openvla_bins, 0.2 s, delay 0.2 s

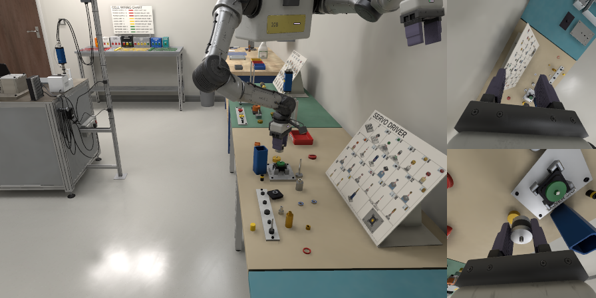R 230 -17 1319, -1 91 42, -58 34 -74, 34. L 522 -286 839, 15 98 10, -92 18 -35, 55. Base. Camera 633, 0 -91 -42

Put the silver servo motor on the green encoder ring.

127 138 111 128 128 128 61 128 128 128 128 128 128 149 128 128 128
